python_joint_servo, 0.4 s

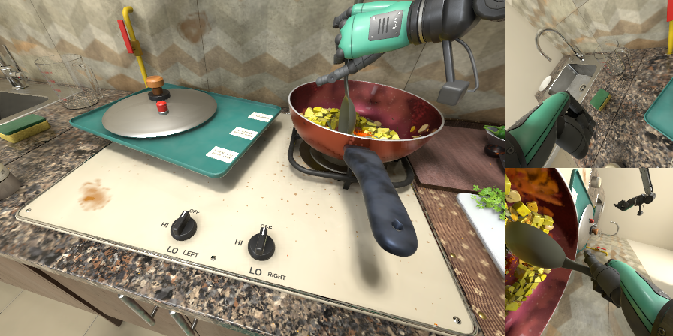R joints 121 60 -86 98 104 -37 -77, 682 -174 194, 88 3 -47, -3 100 1, 0, tips 63 97 78, 23 46 57, 5 45 53, -13 43 50, -29 45 65. L joints 108 55 -48 66 42 -103 36, 617 517 196, -2 0 -100, -71 -70 2, 0, tips 21 -44 81, 18 -48 124, 6 -44 74, -10 -40 66, -22 -38 60. Torso joints 129. Base. Head 0 24. Camera 218 0 304, 76 0 -65, 0 -100 0
right.servo_j([2.107, 1.050, -1.504, 1.703, 1.823, -0.645, -1.349])
right.gripper.move(0.000)
right.move_thumb(0.063, 0.097, 0.078)
right.move_index(0.023, 0.046, 0.057)
right.move_middle(0.005, 0.045, 0.053)
right.move_ring(-0.013, 0.043, 0.050)
right.move_little(-0.029, 0.045, 0.065)
left.servo_j([1.890, 0.956, -0.834, 1.155, 0.738, -1.801, 0.628])
left.gripper.move(0.000)
left.move_thumb(0.021, -0.044, 0.081)
left.move_index(0.018, -0.048, 0.124)
left.move_middle(0.006, -0.044, 0.074)
left.move_ring(-0.010, -0.040, 0.066)
left.move_little(-0.022, -0.038, 0.060)
torso.move(0.129)
base.move(0.000, 0.000, 0.000)
head.move(0.000, 0.420)

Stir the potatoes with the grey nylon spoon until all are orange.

right.servo_j([2.039, 1.165, -1.416, 1.662, 1.986, -0.728, -1.571])
right.move_thumb(0.064, 0.095, 0.080)
right.move_index(0.023, 0.048, 0.056)
right.move_middle(0.005, 0.046, 0.053)
right.move_ring(-0.013, 0.044, 0.048)
right.move_little(-0.029, 0.045, 0.064)
left.servo_j([1.886, 0.956, -0.835, 1.154, 0.738, -1.798, 0.630])
left.move_thumb(0.022, -0.045, 0.081)
left.move_index(0.017, -0.047, 0.124)
torso.move(0.130)
